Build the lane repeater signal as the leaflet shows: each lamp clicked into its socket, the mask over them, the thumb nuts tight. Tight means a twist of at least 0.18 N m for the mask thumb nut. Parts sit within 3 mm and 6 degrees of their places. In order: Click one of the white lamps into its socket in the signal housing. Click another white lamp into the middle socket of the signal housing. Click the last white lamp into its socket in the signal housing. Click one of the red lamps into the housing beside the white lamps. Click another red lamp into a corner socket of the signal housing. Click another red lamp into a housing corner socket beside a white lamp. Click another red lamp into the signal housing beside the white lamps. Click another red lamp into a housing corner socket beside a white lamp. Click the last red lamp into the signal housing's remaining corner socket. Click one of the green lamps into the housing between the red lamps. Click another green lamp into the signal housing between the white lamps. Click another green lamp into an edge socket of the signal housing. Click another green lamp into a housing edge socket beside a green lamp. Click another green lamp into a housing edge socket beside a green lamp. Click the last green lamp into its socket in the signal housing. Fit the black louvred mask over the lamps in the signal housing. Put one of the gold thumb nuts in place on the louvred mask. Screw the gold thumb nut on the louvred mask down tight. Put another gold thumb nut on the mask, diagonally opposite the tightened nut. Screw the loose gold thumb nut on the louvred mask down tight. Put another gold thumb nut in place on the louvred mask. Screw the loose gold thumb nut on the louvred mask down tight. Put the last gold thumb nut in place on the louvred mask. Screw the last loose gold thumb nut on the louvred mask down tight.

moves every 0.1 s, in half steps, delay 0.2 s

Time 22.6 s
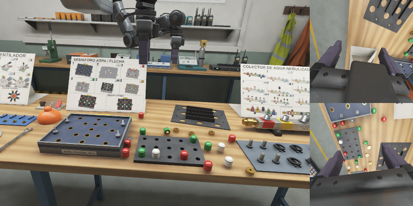C522 R491522405500600500504500600094e442414365 L527533489500600500496500400094e463508545

hold
B504498505
B513493518
B524487535
B535482549
B543479559
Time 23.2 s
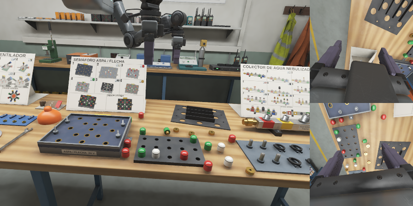C522 R501522407500600500499500600094e455415364 L533533493500600500502500400094e466508545

B547478564
B546478564
B541480557
B533483546
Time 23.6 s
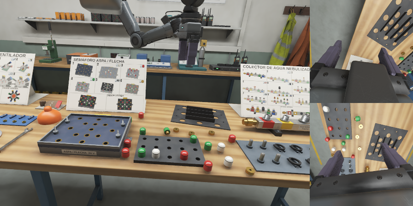C522 R539522416500600500480500598094e501414365 L554533506500600500521500402094e478508544

B522489531
B510495515
hold
hold
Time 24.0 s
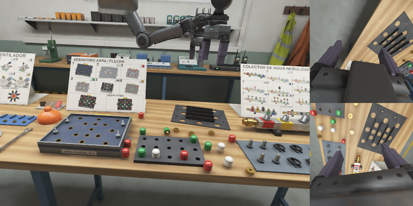C522 R558522424500600500470500595094e526414369 L564533515500600500530500405094e484508545

hold
hold
hold
hold
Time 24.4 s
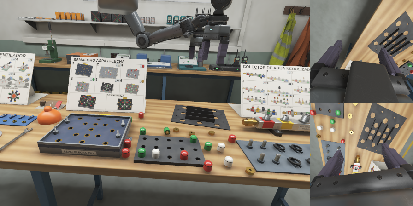C522 R557522423500600500470500595094e525414369 L563533515500600500530500405094e484508545

hold
R497502497500496500500
R494506495499490502500
R492508491499486502500e500492503
R490510490500482503500e497488500
R487512484500478503500e496488502
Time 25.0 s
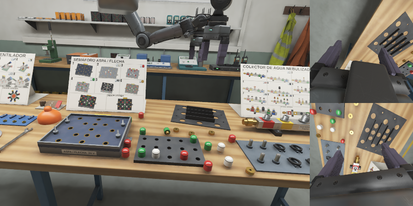C522 R556523423499600499465500594094e525414369 L563533515500600500530500405094e484508545

R482516481499472504500e497486503
R479516478499468504500e496486502
R477516474499466504500e494484501
R475516467501462506500e492482501
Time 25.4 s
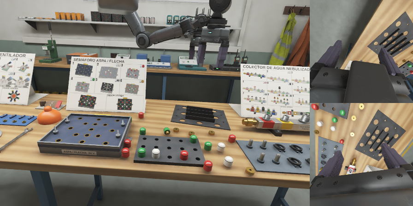C522 R553526419497600499448499585094e524411370 L563533515500600500530500405094e484508545

R472518465501460506500e488480498
R469518459501458506500e489478501
R467516455502454507500e486476501
R463514450503452505500e482474501
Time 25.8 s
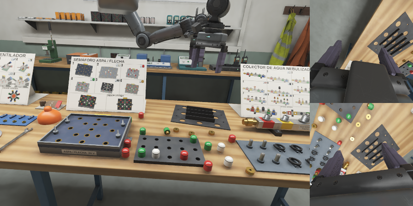C522 R547530411493600498425497566094e522407370 L563533515500600500530500405094e484508545

R460512447503452505500
R457508445503454505500
R456506444505454504500
R454504442505452504500e473474499
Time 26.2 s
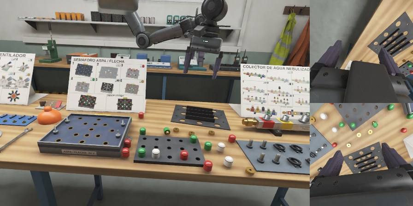C522 R539533400490599497407492535094e518401370 L563533515500600500530500405094e484508545

R452502441506452502500e468476498
R448500443506454502500e467474496
R447498444504456501500e467476496
R447498447506456499500e464476497
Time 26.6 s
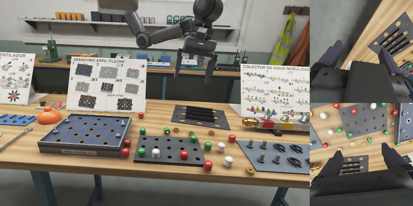C522 R528533387489599497401489500094e511395369 L563533515500600500530500405094e484508545

R445496450507458498500e460478499
R444494455507460498500e460478499
R446492459504462498500e460480499
R445492463503464497500e460482499
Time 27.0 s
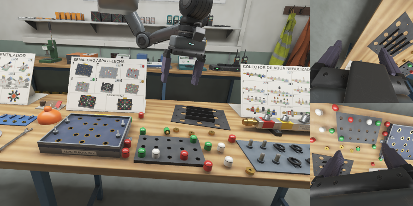C522 R516533376490600498406490467094e502390369 L563533515500600500530500405094e484508545

R445494469504468495500e460484499
R449494471504470495500e462486500
R452494477504472495500e463488498
R455494482504474495500e464490500
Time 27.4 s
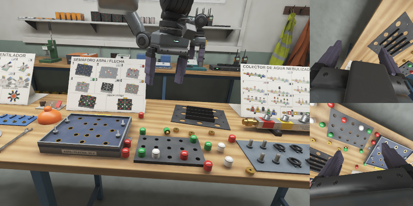C522 R504531368493600499418494444094e494387369 L563533515500600500530500405094e484508545

R459494485501476496500e469492500
R463496488501480496500e472494500
R469496490501484496500e474496500
R472498493500486497500e479496501
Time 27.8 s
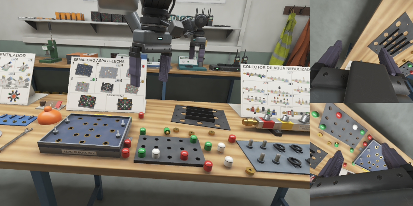C522 R494530364497600500430498428094e486385369 L563533515500600500530500405094e484508545

R477498497500488497500e483498502
R484498497500492497500e487498500
R490498497501494498500e490498500
R494500498
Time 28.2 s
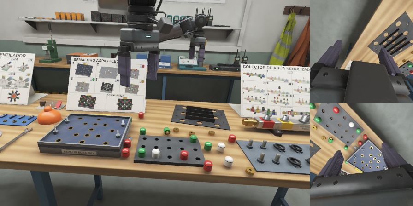C522 R489529363500600500438500422094e482384369 L563533515500600500530500405094e484508545

hold
hold
R507522503499500502460
R515548504499498502460
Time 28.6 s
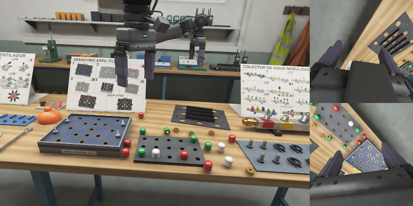C522 R488529363500600500439500420094e482384369 L563533515500600500530500405094e484508545

R521572506500496500460
R523584506498496499500
R525590507498496499460
R528592507500496500500
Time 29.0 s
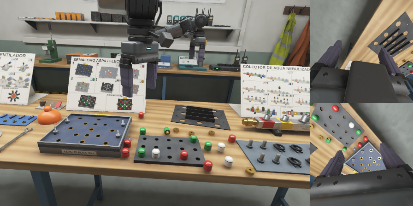C522 R491541364500600500441500419074e487399360 L563533515500600500530500405094e484508545

R528592507500496500500
R528592507
R526592506498496499500
R526588506
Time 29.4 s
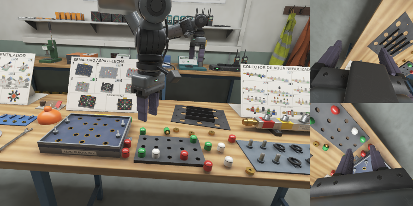C522 R497562365500600500443500418041e496420355 L563533515500600500530500405094e484508545

R521572506499496502500
R516554505
R509528502
R503508500
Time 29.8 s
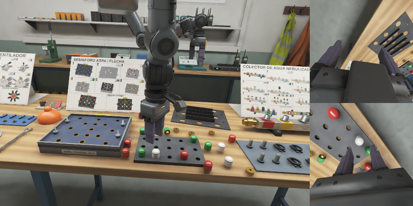C522 R502580367500600500446500416041e501436355 L563533515500600500530500405094e484508545

R500500497
hold
hold
hold
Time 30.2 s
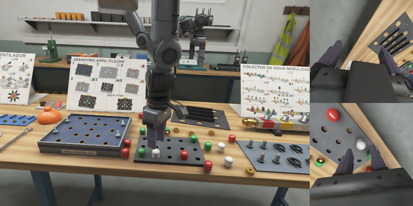C522 R503582367500600499446499416041e502437355 L563533515500600500530500405094e484508545

hold
R498498499
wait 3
R502510501501500498500
R503522500
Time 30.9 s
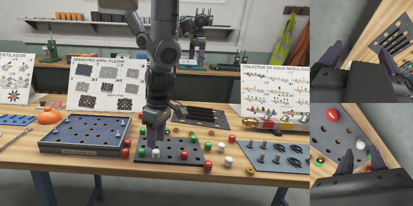C522 R503582366500600499446499416041e502437355 L563533515500600500530500405094e484508545

R502536501
R502546501
R500542500
R500530500
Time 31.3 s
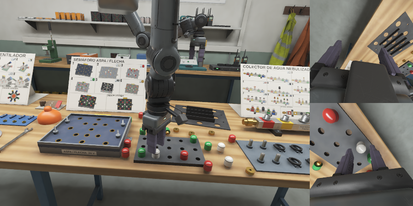C522 R503589367500600500446500416041e504444356 L563533515500600500530500405094e484508545

R500514500
hold
hold
R499500502500500500460
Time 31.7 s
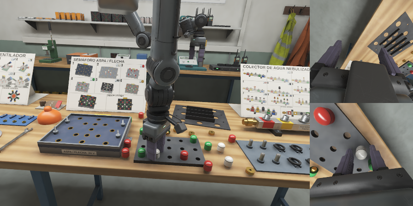C522 R503593367500600500446500416041e504448357 L563533515500600500530500405094e484508545

hold
hold
hold
hold
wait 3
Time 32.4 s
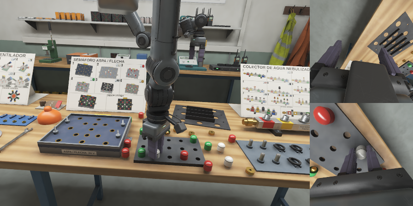C522 R503593367500600500446500416025e504448357 L563533515500600500530500405094e484508545

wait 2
R500476500
R498450499
R492428501
R477420507500498500500
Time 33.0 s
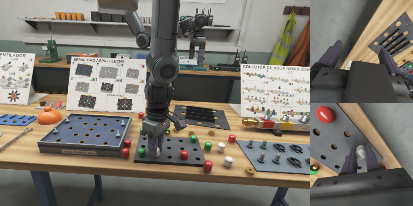C522 R503588367500600500446500416024e503443356 L563533515500600500530500405094e484508545

R452438515500488500500
R431464524502480501500
R416482530500474500500
R405492531500470500500
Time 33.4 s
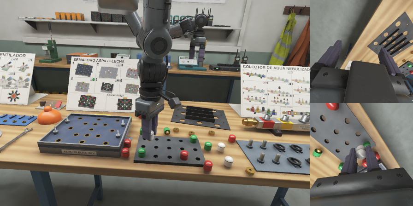C522 R493575370500600500453500412024e500431355 L563533515500600500530500405094e484508545

R400498532500470500500
R401500533501472498500
R401502533501472498500
R404504530500472500500
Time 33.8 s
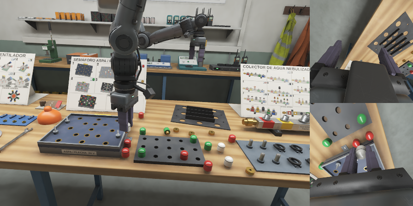C522 R472574377500600500474500404024e500437354 L563533515500600500530500405094e484508545

R413510528500472500500
R427518526500476500500
R448526520
R468532510
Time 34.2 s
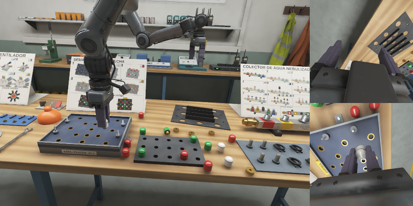C522 R453576383500600500494500400024e498452356 L563533515500600500530500405094e484508545

R486522504500500500500
R496508502
hold
hold
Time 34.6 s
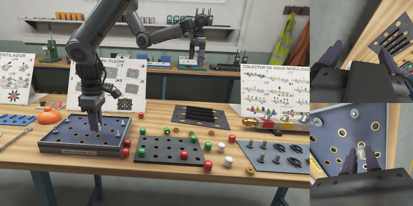C522 R449580385500600500495500400024e496459357 L563533515500600500530500405094e484508545

R503508500
R503518500
R503522500
R500520500
R500518500
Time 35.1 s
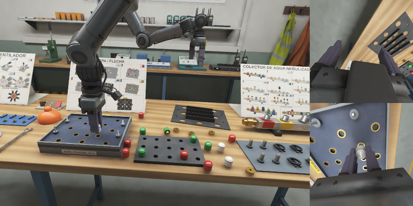C522 R449583385500600500495500400024e496461358 L563533515500600500530500405094e484508545

R500518500
R500518500
R500516500
R500512500500498500500
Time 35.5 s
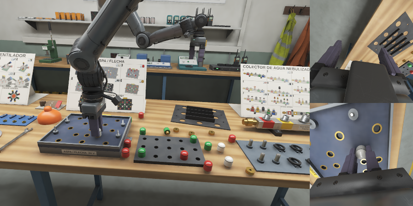C522 R449587385500600500495500400024e496464358 L563533515500600500530500405094e484508545

hold
R500506500
R500498500
hold
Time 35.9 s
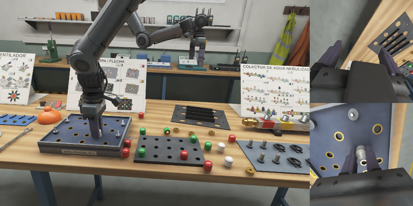C522 R449587385500600500495500400024e496464358 L563533515500600500530500405094e484508545

hold
hold
R500498500500500500515
R500498500500500500507
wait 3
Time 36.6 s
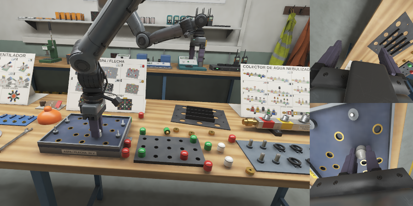C522 R449587385500600500495500400024e496464358 L563533515500600500530500405094e484508545

hold
R500496500
R500474500
R506452499
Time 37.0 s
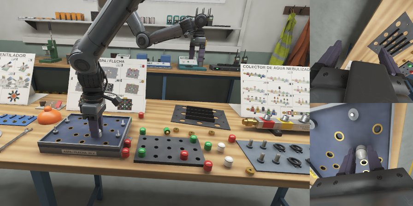C522 R449587385500600500496500400031e496463358 L563533515500600500530500405094e484508545

R537444496
R569448497500500500510
R593468496
R603486496
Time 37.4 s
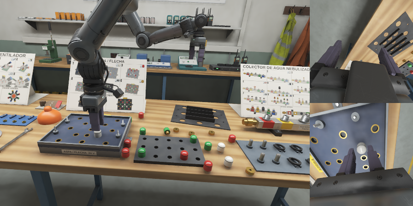C522 R454577385500600500495500400031e499449355 L563533515500600500530500405094e484508545

R609496495
R609500495
R607500494
R607500494
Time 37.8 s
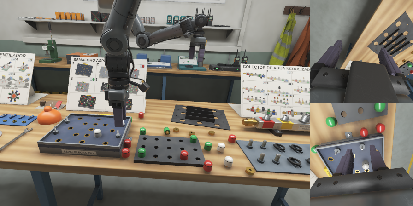C522 R477574384500600500495500400041e501436355 L563533515500600500530500405094e484508545

R609500495
R609500495
R607500494
R608500497
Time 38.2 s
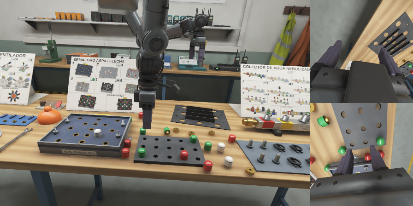C522 R502574382500600500495500400041e502432355 L563533515500600500530500405094e484508545

R608502497
R609502495
R609500495
R609500495
